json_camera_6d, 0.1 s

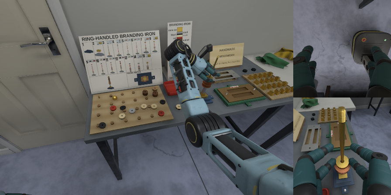R 297 -107 609, 84 33 42, 8 71 -70, 32, tips 19 -24 131, 19 24 131, -19 22 133, -19 -21 132. L -402 336 388, 0 71 71, 98 -15 15, 112, tips 19 66 131, 19 -66 131, -19 -66 131, -19 66 131. Base. Head -12 45. Camera 1301, 0 -71 -71
{"right": {"position": [0.297, -0.107, 0.609], "rotation": [0.530, -0.628, -0.569, 0.079, 0.705, -0.705], "gripper": 0.032, "thumb": [0.019, -0.024, 0.131], "index": [0.019, 0.024, 0.131], "middle": [-0.019, 0.022, 0.133], "ring": [-0.019, -0.021, 0.132]}, "left": {"position": [-0.402, 0.336, 0.388], "rotation": [-0.206, -0.691, 0.693, 0.978, -0.147, 0.145], "gripper": 0.112, "thumb": [0.019, 0.066, 0.131], "index": [0.019, -0.066, 0.131], "middle": [-0.019, -0.066, 0.131], "ring": [-0.019, 0.066, 0.131]}, "base": [0.000, 0.000, 0.000], "head": [-0.208, 0.784]}

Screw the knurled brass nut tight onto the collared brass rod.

{"right": {"position": [0.297, -0.108, 0.608], "rotation": [0.528, -0.639, -0.560, 0.105, 0.703, -0.703], "gripper": 0.035, "thumb": [0.019, -0.027, 0.131], "index": [0.019, 0.026, 0.131], "middle": [-0.019, 0.023, 0.133], "ring": [-0.019, -0.023, 0.132]}, "left": {"position": [-0.403, 0.336, 0.388], "rotation": [-0.206, -0.692, 0.692, 0.978, -0.146, 0.146], "gripper": 0.112, "thumb": [0.019, 0.066, 0.131], "index": [0.019, -0.066, 0.131], "middle": [-0.019, -0.066, 0.131], "ring": [-0.019, 0.066, 0.131]}, "base": [0.000, 0.000, 0.000], "head": [-0.207, 0.784]}
